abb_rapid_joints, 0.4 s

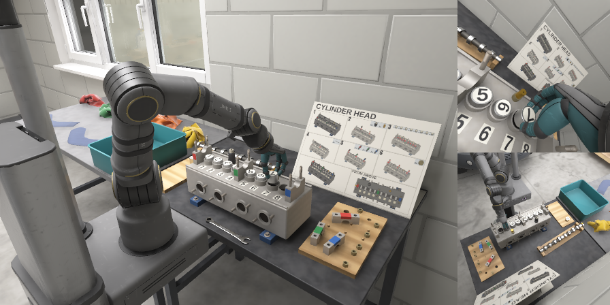R joints -56 -26 -75 133 -52 24 31, 411 -141 954, 0 0 -100, 97 -25 0, 25, tips 12 19 105, 20 57 106, 6 56 105. Torso joints 523. Base. Camera -276 -609 1433, 66 61 -44, 66 -75 -5
MoveAbsJ [-56.1,-26.2,-75.2,133.0,-51.6,23.6,31.2], vmax, fine, tool0;
g_MoveTo 25.5;
Set_thumb [12.1,18.8,104.5];
Set_index [20.1,57.3,105.8];
Set_middle [5.7,56.4,105.3];
Set_torso [522.7];
Set_base [0.0,0.0,0.0];

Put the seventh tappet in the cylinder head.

MoveAbsJ [-57.2,-25.5,-76.9,133.0,-51.6,22.6,31.1], vmax, fine, tool0;
g_MoveTo 10.3;
Set_thumb [13.2,30.3,102.3];
Set_index [19.0,50.2,104.2];
Set_middle [5.6,52.1,104.0];
